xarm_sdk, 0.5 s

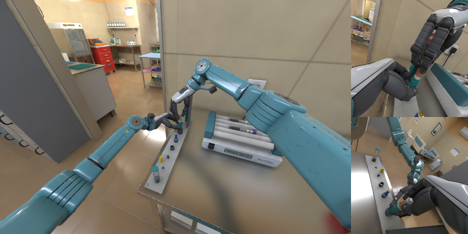R 618 -113 127, -1 1 -100, -5 100 1, 10, tips 15 33 125, 24 58 126, 6 58 126. L 620 -112 58, -28 -86 -43, -95 31 0, 15, tips 16 -30 124, 21 -60 125, 4 -61 125. Base. Head -10 36. Camera 174 -14 449, 79 -14 -59, -17 -99 0
right.set_servo_cartesian([617.9, -113.4, 127.0, 179.5, -0.3, -177.0])
right.set_gripper_position(88)
right.move_thumb(14.8, 33.2, 124.8)
right.move_index(24.5, 57.9, 126.4)
right.move_middle(6.3, 58.3, 125.7)
left.set_servo_cartesian([620.0, -112.5, 58.0, 179.6, -64.8, -107.6])
left.set_gripper_position(131)
left.move_thumb(15.5, -30.5, 124.2)
left.move_index(21.3, -59.6, 125.4)
left.move_middle(4.4, -61.0, 124.9)
base.move(0.0, 0.0, 0.0)
head.move(-9.9, 36.5)

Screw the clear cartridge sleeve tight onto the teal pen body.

right.set_servo_cartesian([618.3, -115.0, 127.0, 179.9, -0.1, -178.7])
right.set_gripper_position(0)
right.move_thumb(16.0, 38.8, 122.7)
right.move_index(23.4, 53.6, 124.9)
right.move_middle(6.3, 56.7, 124.8)
left.set_servo_cartesian([619.7, -113.1, 58.0, 179.5, -64.7, -107.5])
left.set_gripper_position(1)
left.move_thumb(16.8, -42.6, 120.9)
left.move_index(20.2, -51.1, 122.6)
left.move_middle(3.9, -56.4, 123.2)
base.move(-0.1, 0.2, 0.0)
